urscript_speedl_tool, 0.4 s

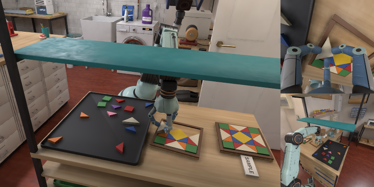R 119 514 687, 0 100 0, 94 0 -34, 28, tips 0 -24 133, 18 10 132, -18 10 132. Base. Camera 547, 2 47 88, 100 -4 0

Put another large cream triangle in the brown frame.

speedl(in_tool([0.000, 0.006, 0.002, 0.03, 0.05, -0.02]), a=5)
rq_move(232)
set_thumb([0.000, 0.000, 0.000])
set_index([0.000, 0.000, 0.000])
set_middle([0.000, 0.000, 0.000])
set_base([0.000, 0.000, 0.000])
